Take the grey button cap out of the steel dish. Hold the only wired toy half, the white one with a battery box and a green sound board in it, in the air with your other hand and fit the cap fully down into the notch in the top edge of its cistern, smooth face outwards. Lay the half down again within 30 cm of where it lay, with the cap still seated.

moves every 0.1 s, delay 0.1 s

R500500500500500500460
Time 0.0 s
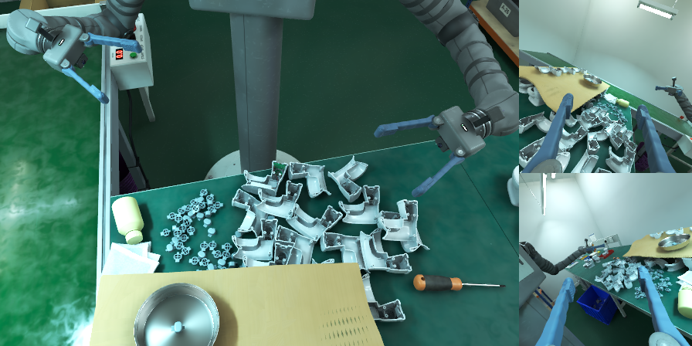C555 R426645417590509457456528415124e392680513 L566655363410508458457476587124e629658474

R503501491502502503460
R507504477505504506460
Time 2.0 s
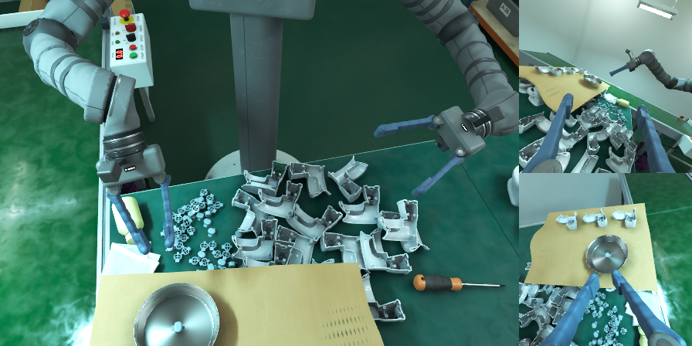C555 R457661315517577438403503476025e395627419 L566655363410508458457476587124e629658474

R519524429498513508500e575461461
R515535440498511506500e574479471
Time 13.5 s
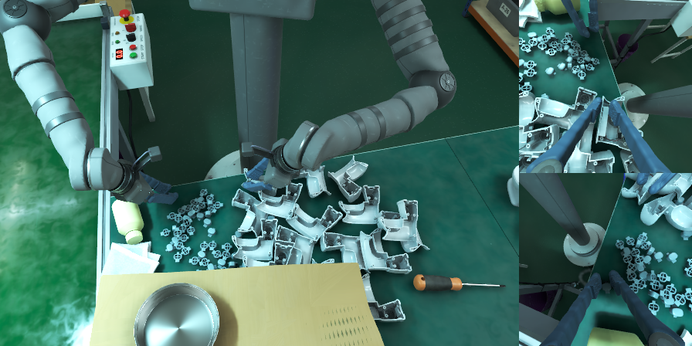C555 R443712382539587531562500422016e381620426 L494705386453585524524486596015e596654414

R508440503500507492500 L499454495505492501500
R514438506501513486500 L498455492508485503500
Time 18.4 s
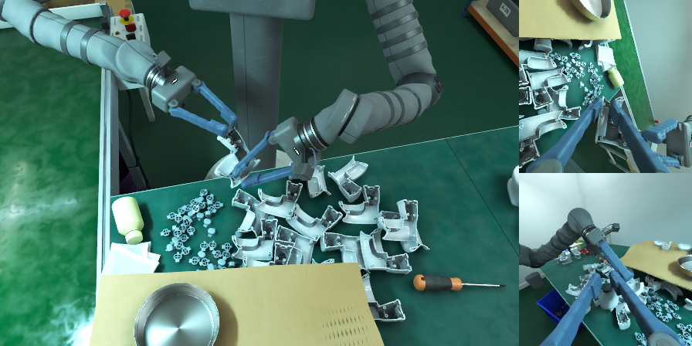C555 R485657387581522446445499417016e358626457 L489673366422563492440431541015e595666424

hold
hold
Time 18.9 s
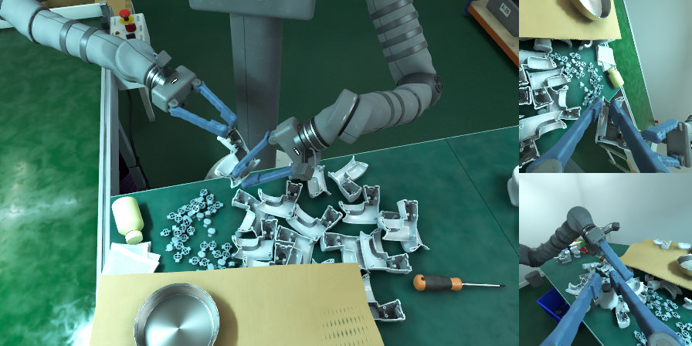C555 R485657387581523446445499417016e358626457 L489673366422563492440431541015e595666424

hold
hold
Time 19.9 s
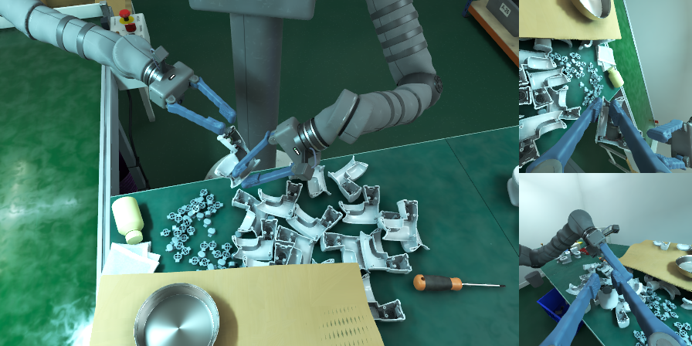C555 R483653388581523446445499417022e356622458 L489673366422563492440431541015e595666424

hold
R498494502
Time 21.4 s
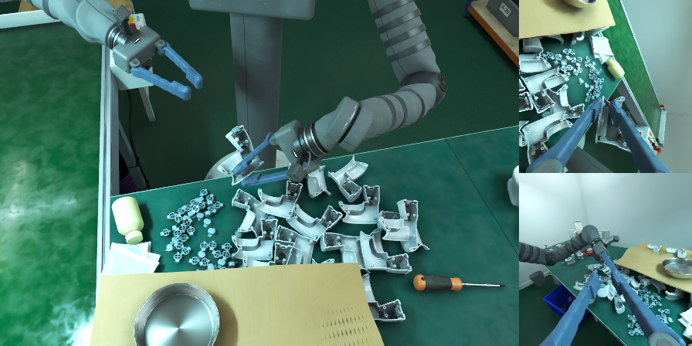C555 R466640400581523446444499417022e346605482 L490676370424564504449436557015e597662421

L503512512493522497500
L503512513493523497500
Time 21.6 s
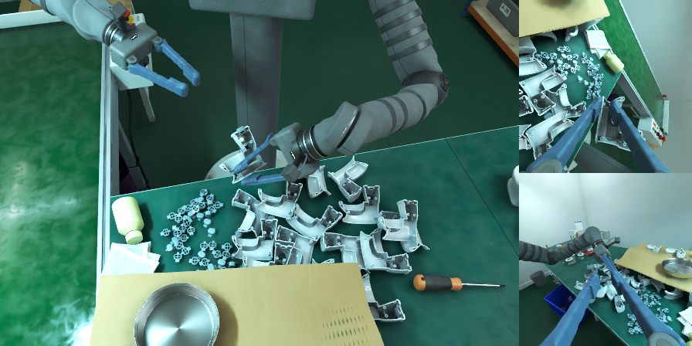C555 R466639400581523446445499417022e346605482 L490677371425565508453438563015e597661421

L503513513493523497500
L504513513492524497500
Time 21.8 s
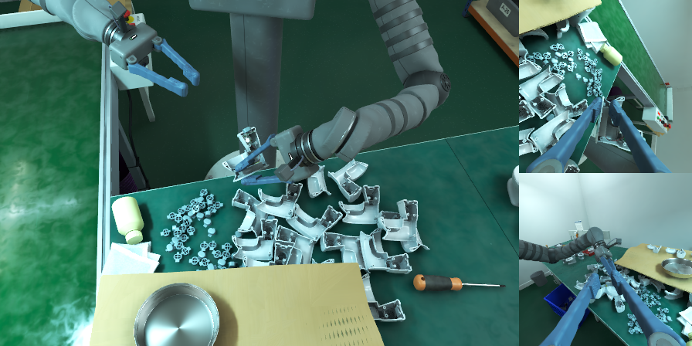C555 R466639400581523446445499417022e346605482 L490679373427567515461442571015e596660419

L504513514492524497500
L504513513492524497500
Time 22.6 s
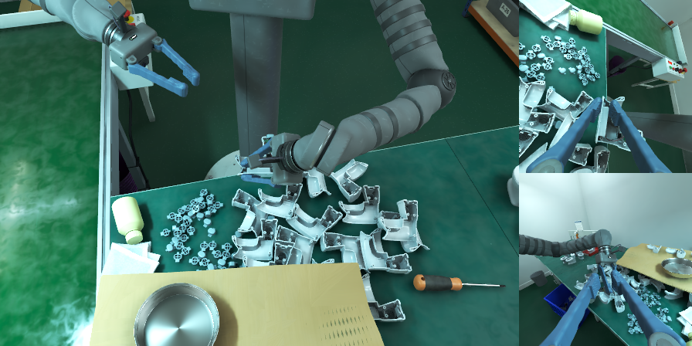C555 R466639400581523446445499417022e346605482 L493689382447577536503459591015e593650409

L504520510488519498500
L503521508487515499500e501502502
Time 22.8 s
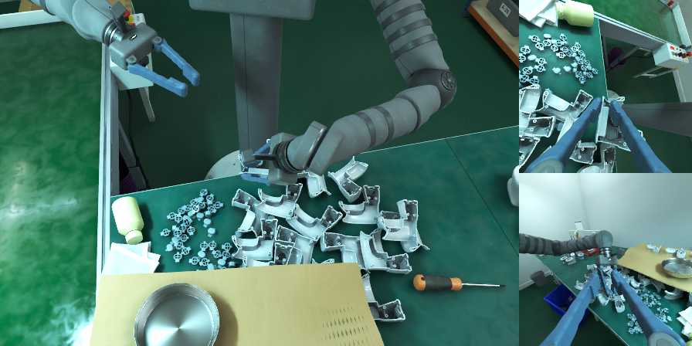C555 R466639400581523446445499417022e346605482 L493692384452579537513465593015e592649408

L502524506486510501500
L501526504486505502500
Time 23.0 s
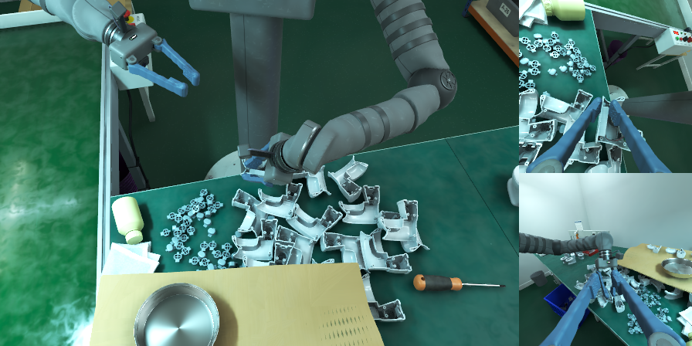C555 R466639400581523446445499417022e346605482 L494695385455582535520471594015e593650408

L501528502487502502500
L500527501
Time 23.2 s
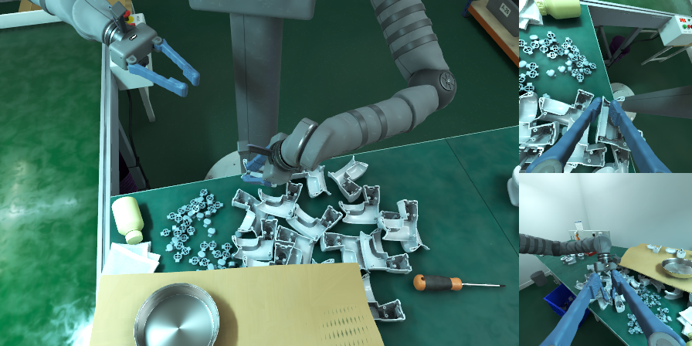C555 R466639400581523446445499417022e346605482 L494699386455584530523479595015e594652411

L500525501495500501500
L500520500
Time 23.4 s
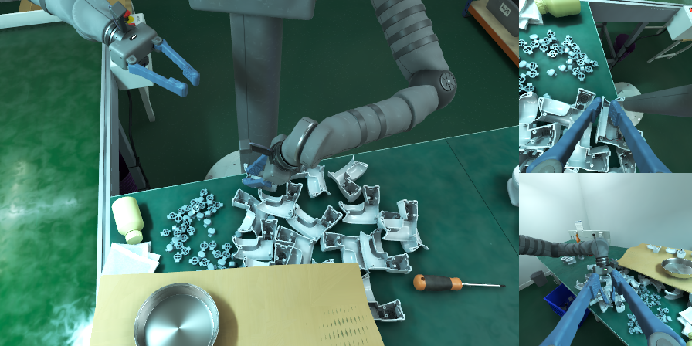C555 R466639400581523446445499417022e346605482 L494704386454585526524484596015e595654412

L500515500
L500509500
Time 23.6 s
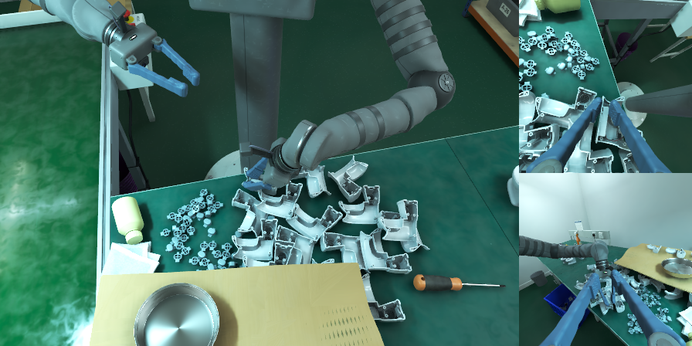C555 R466639400581523446445499417022e346605482 L494707386454585525524485596015e595655413

hold
hold
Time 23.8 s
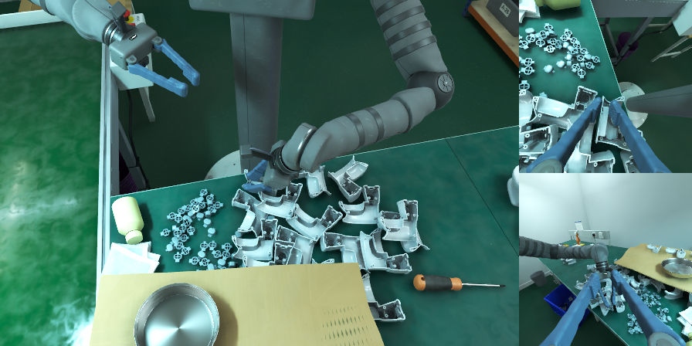C555 R466639400581523446445499417022e346605482 L494708386454585525524485596015e595655414

hold
hold
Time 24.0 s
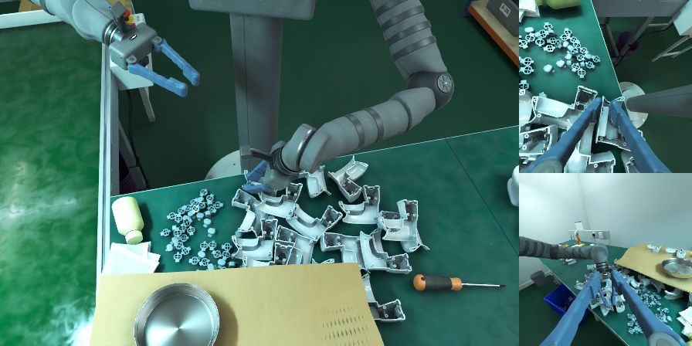C555 R466639400581523446445499417022e346605482 L494708386454585525524485596015e595655414

L500500500500500500510
L500500500500500500508
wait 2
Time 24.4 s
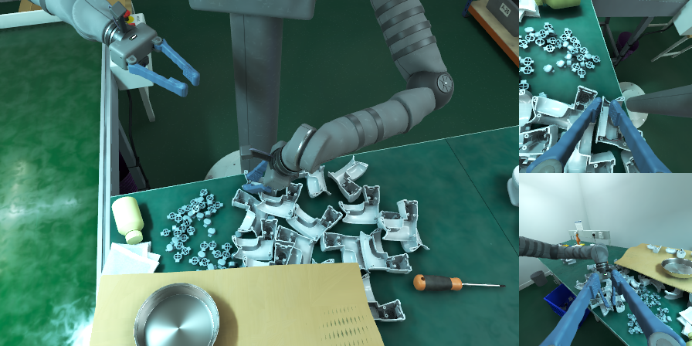C555 R466639400581523446445499417022e346605482 L494708386454585525524485596024e595655414

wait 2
L500496499
L500488498
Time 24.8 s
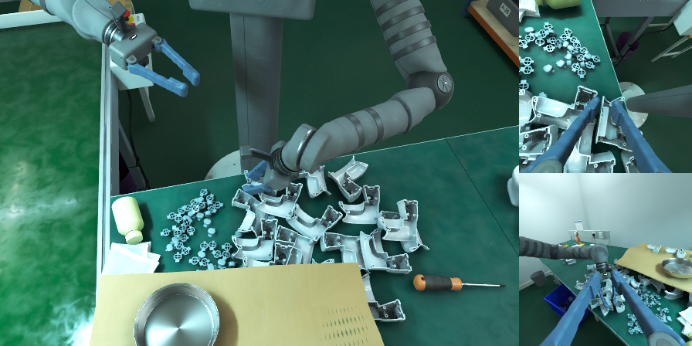C555 R466639400581523446445499417022e346605482 L494708386454585525524485596023e595655414

L500476497
L502464495
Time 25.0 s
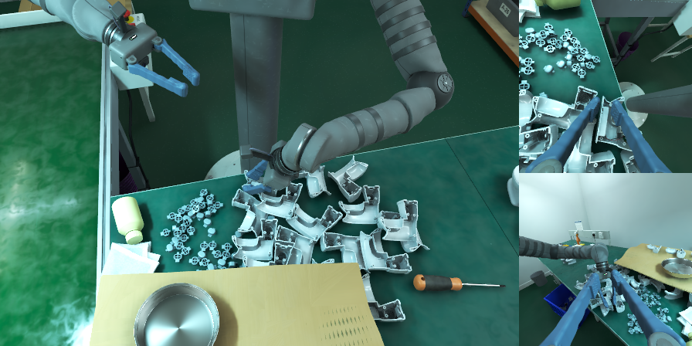C555 R466639400581523446445499417022e346605482 L494707386454585525524485596023e595654413

L505452494
L509444493e507476487
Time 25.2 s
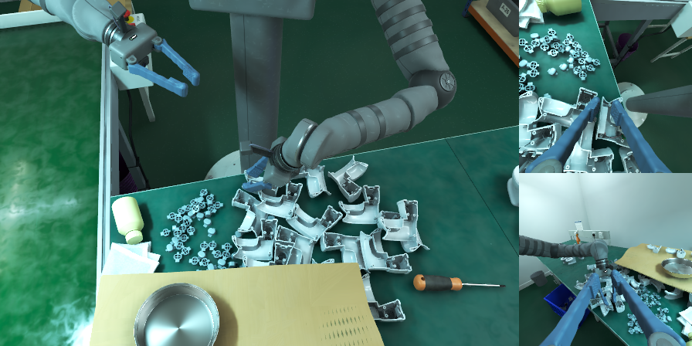C555 R466639400581523446445499417022e346605482 L494701385454585525524485596023e596651411

L511440493e508474487
L511440494e507474488
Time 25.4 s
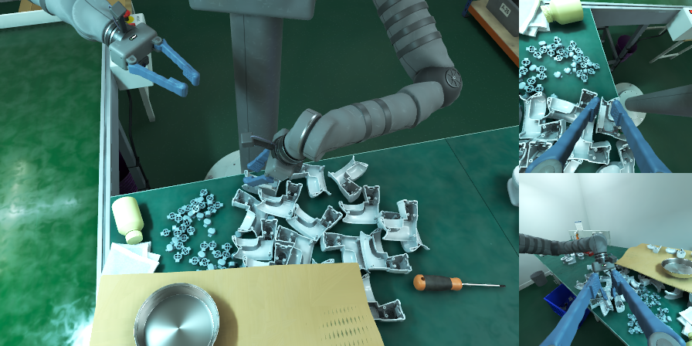C555 R466639400581523446445499417022e346605482 L495692384454585524523485596023e597647409

L510446495
L509456496
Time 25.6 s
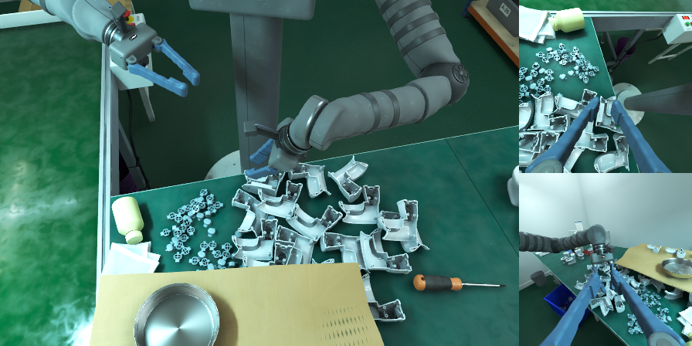C555 R466639400581523446445499417022e346605482 L497683383454585524523485596023e598643407

L507468497
hold
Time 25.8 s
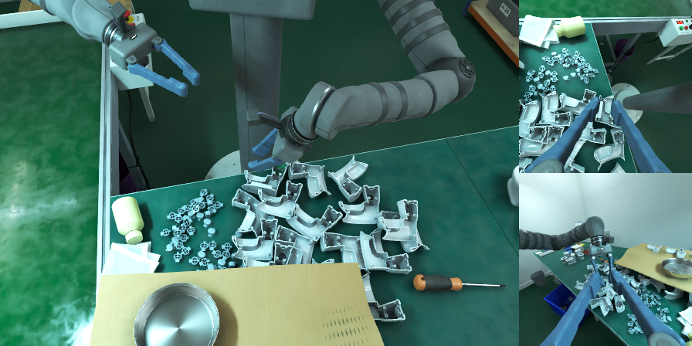C555 R466639400581523446445499417022e346605482 L499676382454585524523485596023e599640406

L502491499
hold
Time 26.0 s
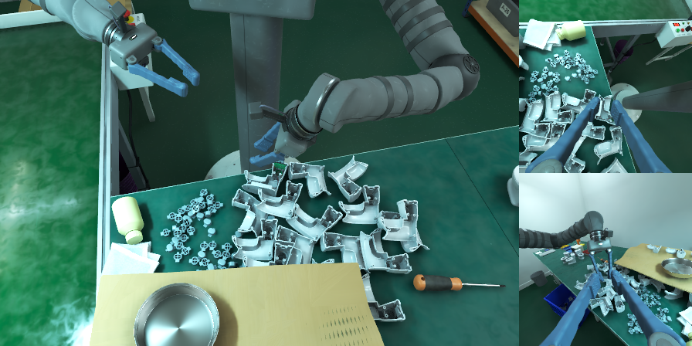C555 R466639400581523446445499417022e346605482 L499673382454585524524485596023e599639406

hold
hold
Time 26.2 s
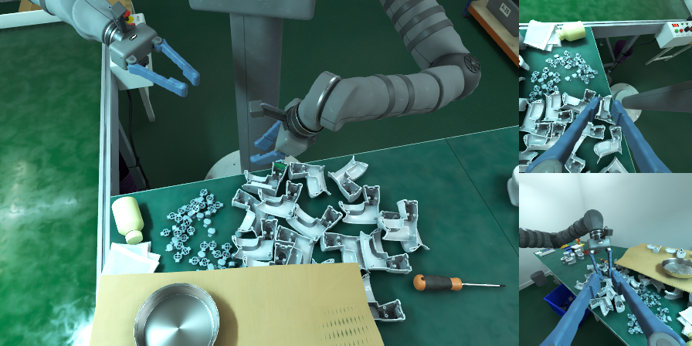C555 R466639400581523446445499417022e346605482 L499672382454585525524485596023e599639405

hold
hold
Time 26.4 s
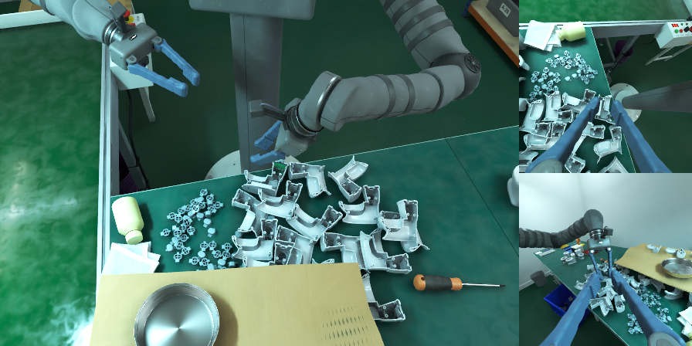C555 R466639400581523446445499417022e346605482 L499672382454585525524485596023e599639405

hold
hold
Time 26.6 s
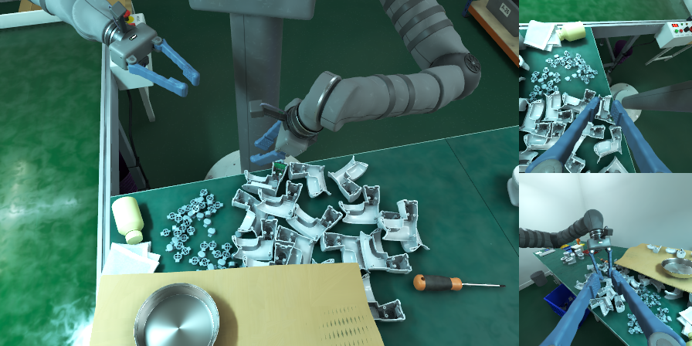C555 R466639400581523446445499417022e346605482 L499672382454585525524485596023e599639405

hold
hold
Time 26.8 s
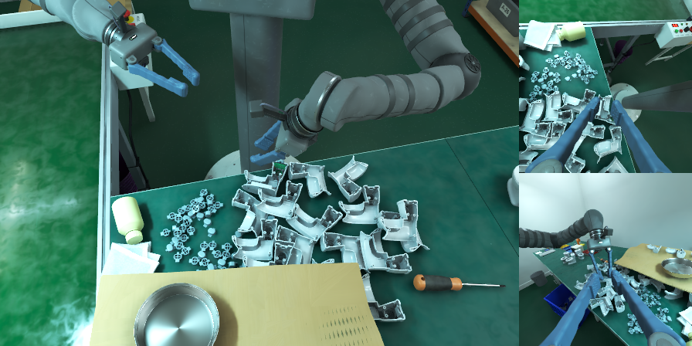C555 R466639400581523446445499417022e346605482 L499672382454585525524485596023e599639405

hold
hold
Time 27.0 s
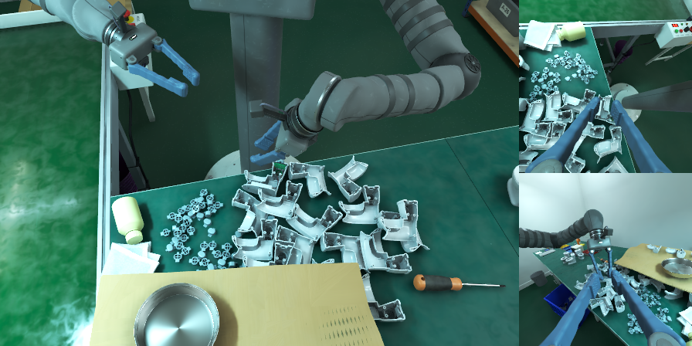C555 R466639400581523446445499417022e346605482 L499672382454585525524485596023e599639405

done
